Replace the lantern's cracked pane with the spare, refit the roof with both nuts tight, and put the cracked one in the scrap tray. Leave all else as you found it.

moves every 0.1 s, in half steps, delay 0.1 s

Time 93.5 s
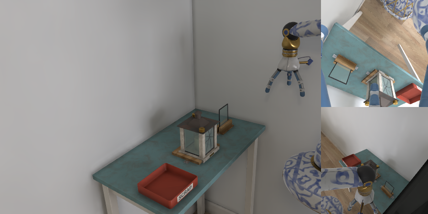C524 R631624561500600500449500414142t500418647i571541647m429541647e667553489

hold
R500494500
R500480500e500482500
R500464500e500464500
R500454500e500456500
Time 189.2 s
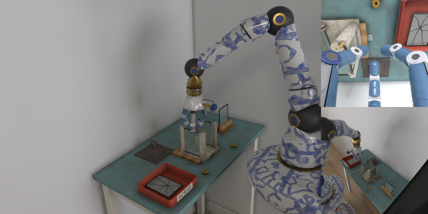C524 R524644523497600502406498467023t500480647i517510646m483510646e597542508

R554500594
R554502594
R553502595499498499500e528512535
R553500595e528516541
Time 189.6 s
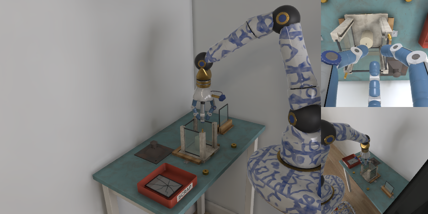C524 R538644546497600502406498467024t500480647i517510646m483510647e605543515

R554500597
R553500592501500499500
R551500594
R553502595500500497500
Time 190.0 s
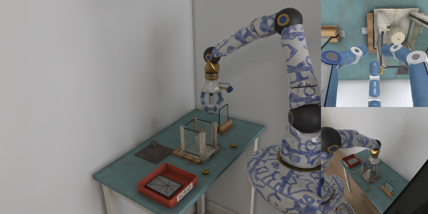C524 R549644565498600501406498466024t500480647i517510646m483510647e609546521

R551502594
R551500594
R550500590501498499500
R547500584
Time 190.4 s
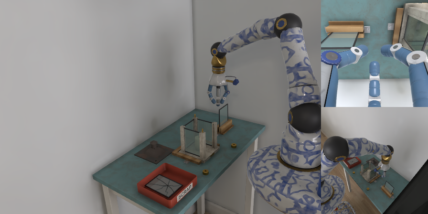C524 R561644586499600500406499466024t500480647i517510646m483510647e613552530

R538500570e516530535
R528500552
R520500536
R513500521
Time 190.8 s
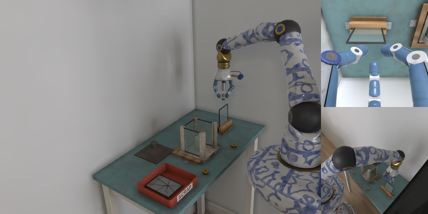C524 R570644601500600500406499465024t500480647i517510646m483510647e616559538

R506500508
hold
hold
hold
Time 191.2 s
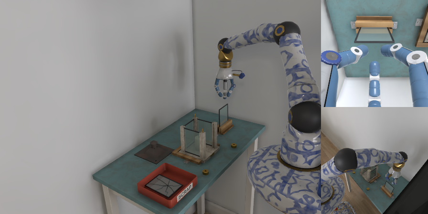C524 R572644604500600500406500465024t500480647i517510646m483510647e616560539

hold
R499516501
R499532501
R500548500
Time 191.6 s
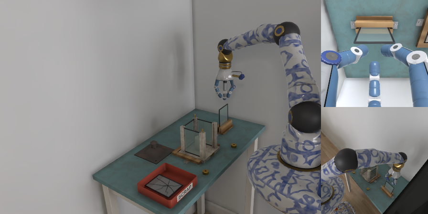C524 R571647604500600500406500465024t500480647i517510646m483510647e616561540

R500558500
R500556503
R499548501t500503500i498499500m502499500
R500532500500502500500t500506500i496498500m504497500
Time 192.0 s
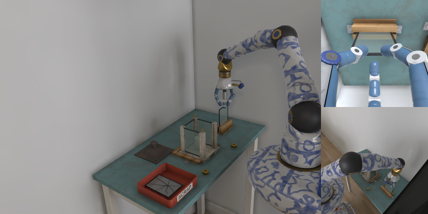C524 R571660604500600500406500465023t500480647i517510646m483510647e615565544

R500520500
R501510499500500500500t500506500i496498500m505497500
Rt500506500i496498500m505498500
R500498500t500505500i496498500m505498500
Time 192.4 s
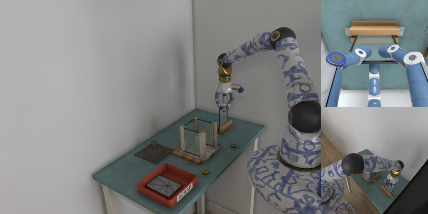C524 R571663604500600500406500466013t500487647i513508646m487507647e615566545

Rt500506500i496498500m505497500
Rt500506499i496498500m501499499
Rt500506499i496497500
Ri496497500
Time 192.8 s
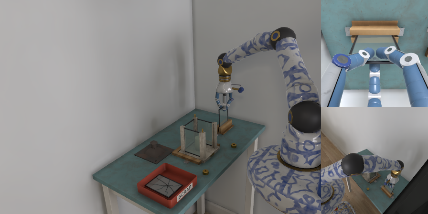C524 R571662604500600500406500466005t500492648i509506647m489507648e615566545

Ri495497500m501499499
Rt500504498i496498498m505497498
Rt500510494i489494492m513492493
R500496500t500516490i483490486m520488487
R500482500t500517489i481488485m521487485
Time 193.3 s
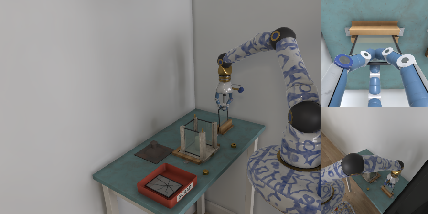C524 R571662604500600500406500466001t500494647i506504646m489507647e615566545

R500464500
R500450500
R500438500i482489487
R500424500
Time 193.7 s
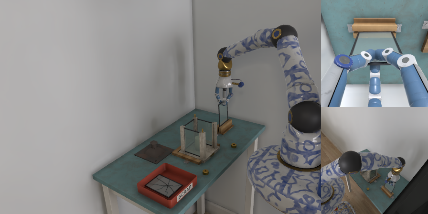C524 R571654604500600500406500466000t500495646i506504646m490507646e615564543

R500412500500500500500
R500404497501500501500e505478477
R498400493t500516491
R491402478501502501500
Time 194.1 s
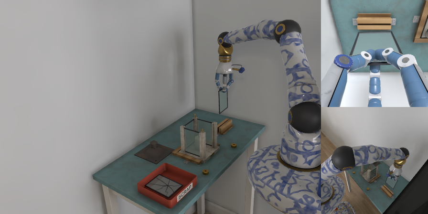C524 R571634604499600501406500466000t500495646i506504646m490507646e616558537

R478414457
R469442431
R462468413500500503500
R457486406500502503500
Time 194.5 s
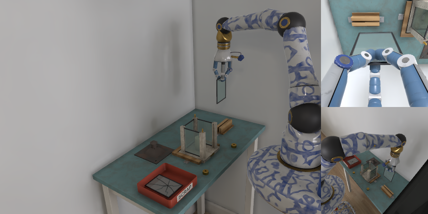C524 R566618592498600502406499466000t500495646i506504646m490507646e615550528

R457496403
R456500402499500501500
R456500402500500503500
R457500403
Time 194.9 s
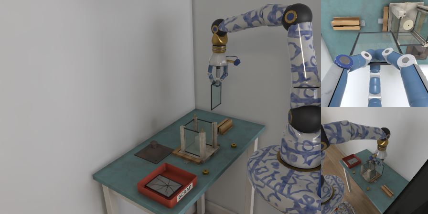C524 R556617571497600504406498467000t500495646i506504646m490507646e613542512

R457500403499502501500
R459500407499502501500
R463502417
R472514437499500501500
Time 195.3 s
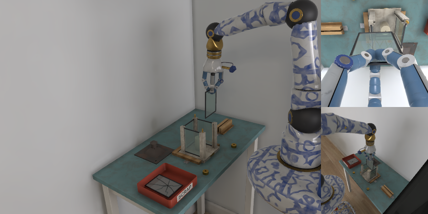C524 R545618548496600504405497468000t500495646i506504646m490507646e609537495

R482528461
R491530480
R497526494
R500518500e503502514
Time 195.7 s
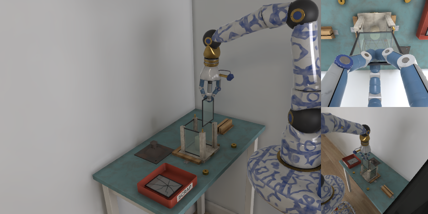C524 R543623543495600504405497468000t500495646i506504646m490507646e608536494

R501514501e504500510
Re501500504
hold
hold
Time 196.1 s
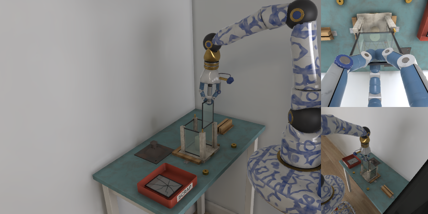C524 R543626543495600504405497468000t500495646i506504646m490507646e609537496

R506504500
R510508498
hold
R503502500
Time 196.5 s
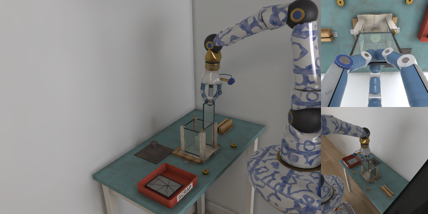C524 R544627543495600504405497468000t500495646i506504646m490507646e609537496

hold
hold
hold
R499500499
R499502499
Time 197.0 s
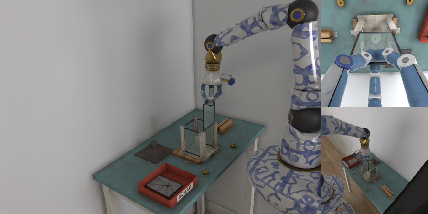C524 R544627543495600504405497468000t500495646i506504646m490507646e609537496

hold
hold
R500500500
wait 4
R501498499
hold
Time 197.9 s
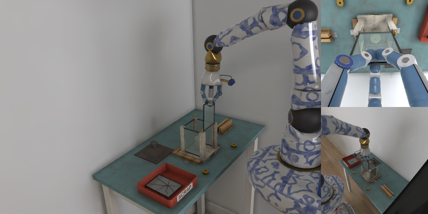C524 R544628543495600504405497468000t500495646i506504646m490507646e609537496

R500500500
hold
hold
hold
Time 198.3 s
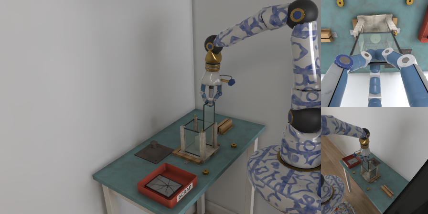C524 R544628543495600504405497468000t500495646i506504646m490507646e609537496

hold
R500502500
R500506500
R501508499
R501508499
R500506500
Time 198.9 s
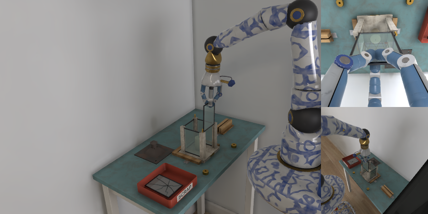C524 R544629543495600504405497468000t500495646i506504646m490507646e609537496

R500506500
R500508500
R500506500
hold
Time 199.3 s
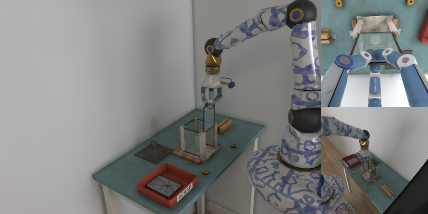C524 R544631543495600504405497468000t500495646i506504646m490507646e609537497

R501500501
hold
R500500500
R500502500
R500514500
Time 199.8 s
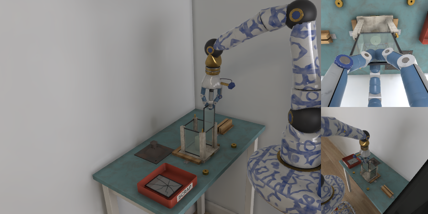C524 R544631543495600504405497468000t500495646i506504646m490507646e609537498

R499528501
R496538501
R497546500
R500556500
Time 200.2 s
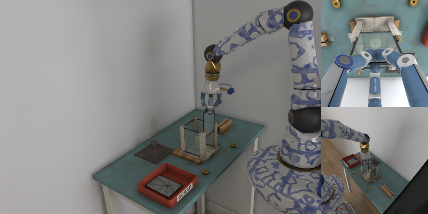C524 R544640543495600504405497468000t500495646i506504646m490507646e608539504

R500564500501500501500
R500564500e491518544
R500560500
R500548500
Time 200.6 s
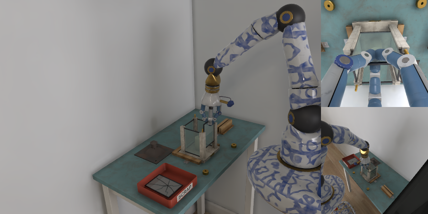C524 R544654543495600504405497468000t500495646i506504646m490507646e605543513

R500534500
R501522499
R501516499
hold
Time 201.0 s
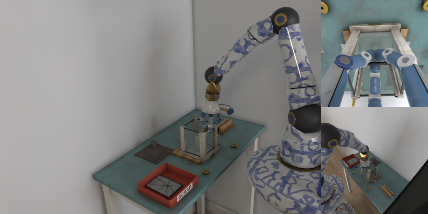C524 R544660543495600504405496468000t500495646i506504646m490507646e603544517

hold
R500500500
hold
Rt500512493i486491490m515490490
Rt500504498i495497497m505496497
Rt500499500i501500500m499500500
Rt500499500i501501500m499501500
Rt500498500i501501500m499501500
Rt500498499i502501499m499501499
Rt500493500i504502500m496502500
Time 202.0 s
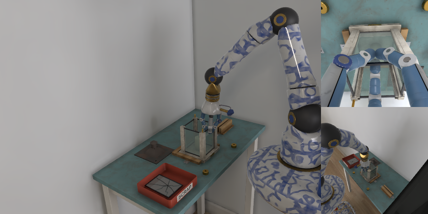C524 R544660543495600504405496468005t500493647i508505646m488509647e603544517

Rt500488500i509505500m490504499
Rm492503500
Rm496501500
Rm501499501
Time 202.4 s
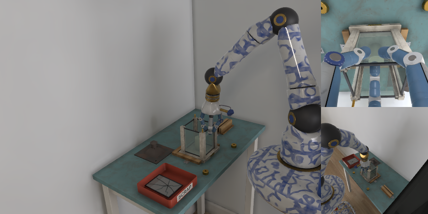C524 R544660543495600504405496468023t500482647i515509646m480512646e603544517

Rt500499500
hold
hold
R500496500
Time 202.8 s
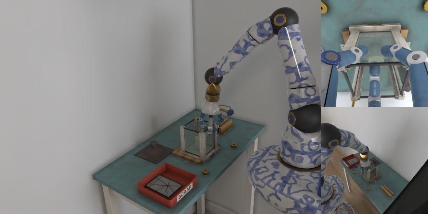C524 R544660543495600504405496468024t500480647i517510646m482511647e603544517

R500480500500496500500
R500458500501490499500t500497500i503501501m498501500
R493432502500484497500t500491500i508504501m493504500
R479418505499478499500t500490500i509505500m492504499
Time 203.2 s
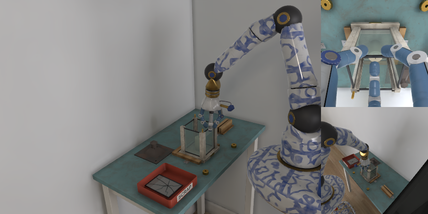C524 R543651543495600504408497462029t500477647i519511647m481511647e606542512

R444442512499474499500
R407476519499474496500t500497500
R386496523499474496500
R386500523499476499500
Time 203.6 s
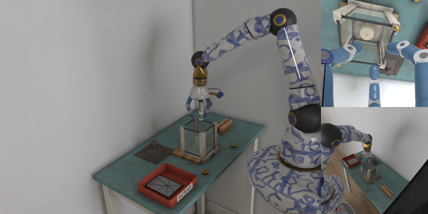C524 R525643547497600502417499445043t500470647i526515646m474514646e598548521

R387502522500476500500
R387502522503474500500
R387504522503474500500
R387506522501476501500
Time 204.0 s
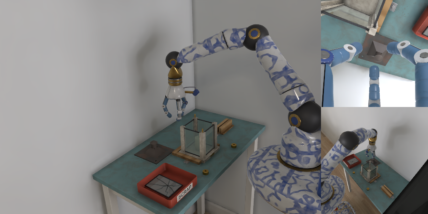C524 R501643552498600501429500430044t500470647i526515646m474515646e578563531

R390524522500472500500
R401548519500470500500
R431574514501470501500
R461590509501472501500
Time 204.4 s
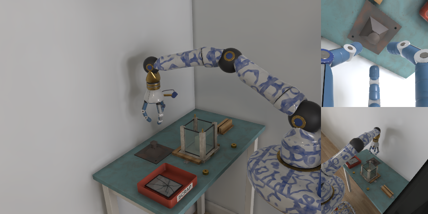C524 R482650556500600500443499418044t500470647i526515646m474515646e561580531

R482584505501478501500e479554510
R493570502501484501500e495534514
R500546500501490501500
R500528500501494501500
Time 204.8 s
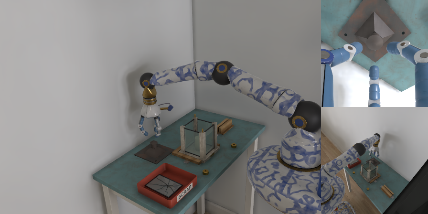C524 R479667557500600500457500410044t500470647i526515646m474515646e555592532

hold
R500504500
hold
hold
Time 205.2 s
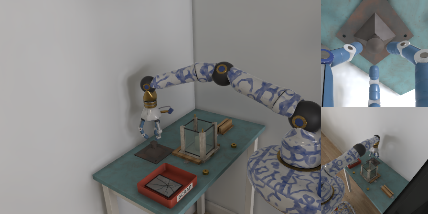C524 R479669557499600500458500409044t500470647i526515646m474515646e555593533

R500516500
R500532500
R500542500
R500544500t500503500i498499500m502499500
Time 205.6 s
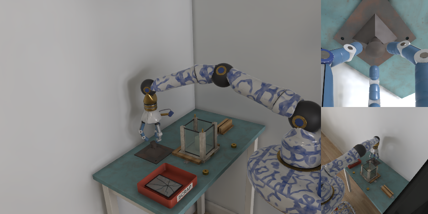C524 R478674557500600500458500409044t500470647i526515646m474515646e555595533

R500536500t500505500i496498500m504498500
R499522499t500505500
R501510499t500505500i496498500m504498500
Rt500505500i496498500m504498500
